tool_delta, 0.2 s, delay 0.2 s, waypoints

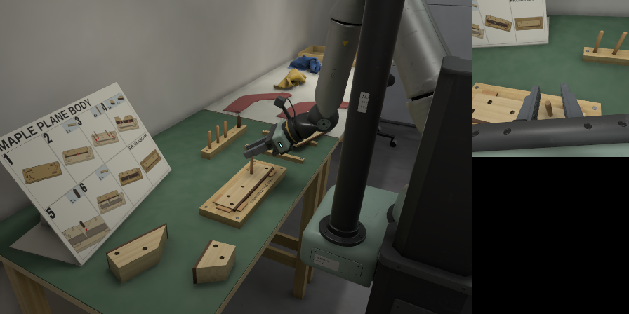R 43 465 905, -82 54 20, 24 0 97, 30. Camera 1365, 0 47 88, 100 -1 0

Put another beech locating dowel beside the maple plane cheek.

R547600536499500500500
